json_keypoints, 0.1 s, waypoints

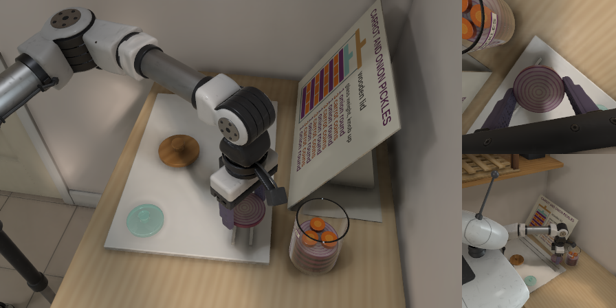R 722 153 107, 1 1 -100, -60 -80 -1, 72. Base. Camera 765 -260 717, -11 66 -75, 99 15 -1
{"arm": {"points": [720.5, 152.3, 226.9, 749.5, 189.7, 107.5, 694.8, 116.3, 106.3]}, "base": [0.0, 0.0, 0.000]}

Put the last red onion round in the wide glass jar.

{"arm": {"points": [733.1, 152.7, 260.4, 729.2, 196.3, 140.4, 739.7, 109.5, 140.4]}, "base": [-0.3, 0.2, 0.000]}
